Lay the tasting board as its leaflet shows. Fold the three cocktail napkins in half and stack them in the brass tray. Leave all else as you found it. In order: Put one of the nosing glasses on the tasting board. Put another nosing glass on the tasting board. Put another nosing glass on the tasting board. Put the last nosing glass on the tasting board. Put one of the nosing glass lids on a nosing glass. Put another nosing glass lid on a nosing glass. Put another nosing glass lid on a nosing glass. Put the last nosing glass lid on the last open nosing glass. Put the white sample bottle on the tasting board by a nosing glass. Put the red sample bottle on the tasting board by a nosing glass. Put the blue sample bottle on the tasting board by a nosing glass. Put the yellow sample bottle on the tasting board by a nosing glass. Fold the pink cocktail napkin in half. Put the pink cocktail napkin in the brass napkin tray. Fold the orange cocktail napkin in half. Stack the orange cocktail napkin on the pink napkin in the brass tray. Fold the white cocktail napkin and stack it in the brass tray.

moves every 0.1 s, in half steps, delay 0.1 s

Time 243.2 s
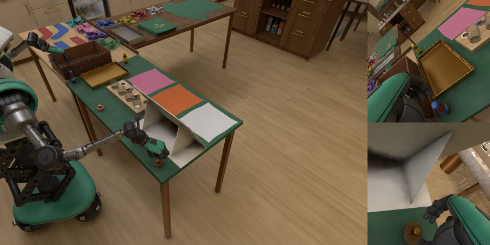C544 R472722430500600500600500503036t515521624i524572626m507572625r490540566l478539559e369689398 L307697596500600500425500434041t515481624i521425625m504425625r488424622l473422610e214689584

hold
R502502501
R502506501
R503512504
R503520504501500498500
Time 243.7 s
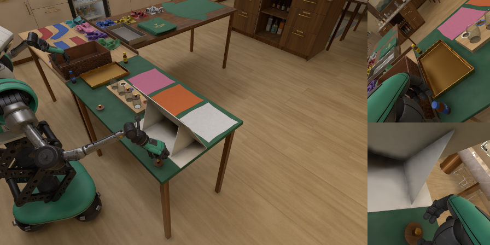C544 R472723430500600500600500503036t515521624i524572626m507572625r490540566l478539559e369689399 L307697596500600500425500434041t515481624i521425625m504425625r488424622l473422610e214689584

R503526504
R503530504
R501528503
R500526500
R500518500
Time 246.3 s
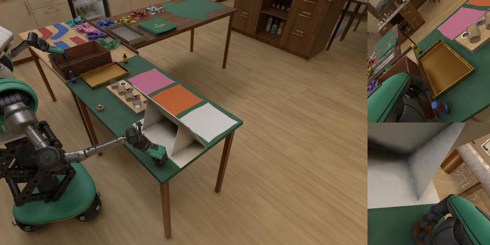C544 R473732431500600500600500503005t516534624i524552625m506556625r490540563l479540556e368692400 L307697596500600500425500434041t515481624i521425625m504425625r488424622l473422610e214689584

Rl500500498
Rt500506499i499497500m500495498r500500497l500500498
R500496500l500500498
R498488499i499498499r500501497l500501498
R498476499t500507498
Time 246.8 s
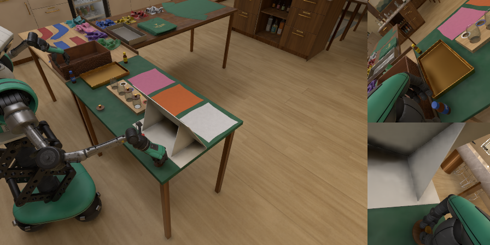C544 R473731431501600500600499503005t515533624i524551626m507556625r490540559l479540553e368692400 L307697596500600500425500434041t515481624i521425625m504425625r488424622l473422610e214689584

R498460499
R498442499
R497426496r500502499
R494412499499500502500
R492402503e514458489
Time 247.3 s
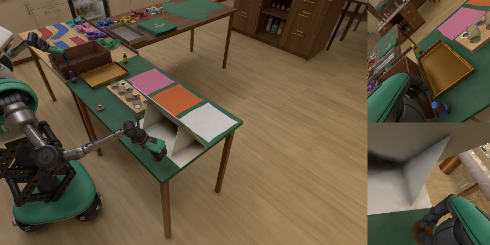C544 R472716430500600500600500503005t516533624i524551625m507556625r490542557l479541553e370687398 L307697596500600500425500434041t515481624i521425625m504425625r488424622l473422610e214689584

R479408516499496502500
R459428540500490500500
R442456561500486500500t500508498i499497499m499494498l500501499
R434480573502484501500t500509498r499500499
R431494578501482503500t500510497i499496499m499493497l500501499
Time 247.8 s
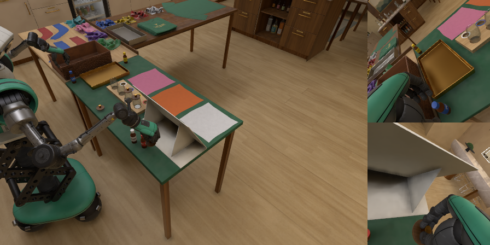C544 R461700441501600500599499512005t516533624i524551625m506556626r490543557l478541552e369685397 L307697596500600500425500434041t515481624i521425625m504425625r488424622l473422610e214689584

R431500580501482503500
R431500580499482502500l500500499
R429500579502484501500e494508499
R429500579501484503500
R429500579501482503500
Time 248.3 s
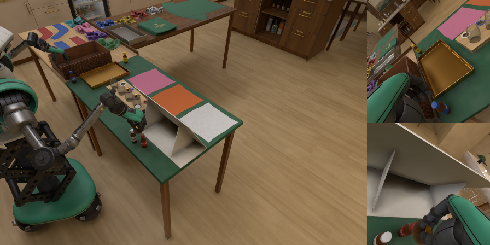C544 R443700460500600499597500526004t516534624i524551626m506556626r489543556l478542551e368688397 L307697596500600500425500434041t515481624i521425625m504425625r488424622l473422610e214690584

R431500580502482501500
R431500580502482501500
R431498580502482501500
R431496580500482500500
R431498580500484500500
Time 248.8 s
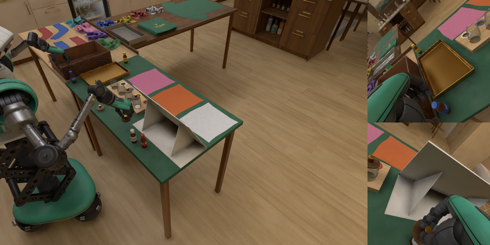C544 R425700480500600499591500541004t516534624i524551626m506556626r489543556l478542551e371686398 L307697596500600500425500434041t515481624i521425625m504425625r488424622l473422610e214689584

R431498578502484501500
R431498578501482503500
R429498579501482503500
R431498580502484501500
R430498582502484501500
